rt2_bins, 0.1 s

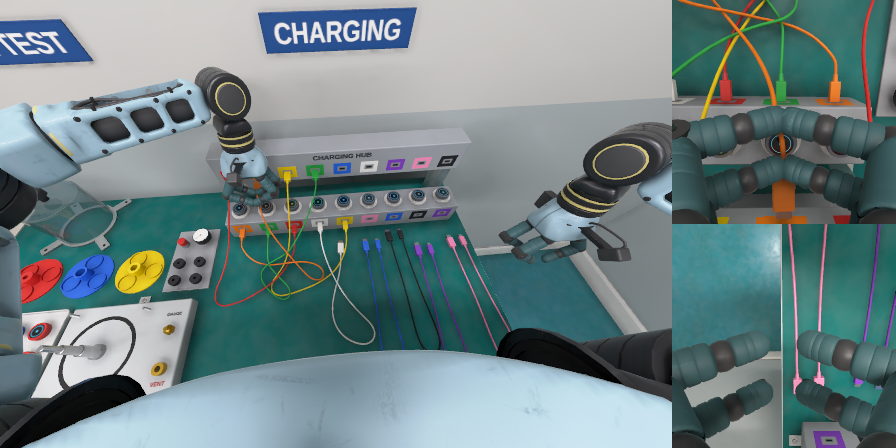R 269 -404 919, -20 0 -98, 0 100 0, 14, tips 19 -15 109, 19 15 109, -19 15 109, -19 -15 109. L 452 140 926, -22 3 -97, 0 100 3, 0, tips 19 4 108, 19 -5 110, -19 -6 110, -19 5 110. Base. Head -6 57. Camera 122 -8 1329, 53 -5 -84, -10 -100 0

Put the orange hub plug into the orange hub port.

0 128 128 128 128 128 128 223 128 128 128 128 128 128 128 128 128 128 128 128 133 128 128 129 131 126 255 128 128 128 128 128 128 128 128 128 128 128 128 128 128 128 128 128
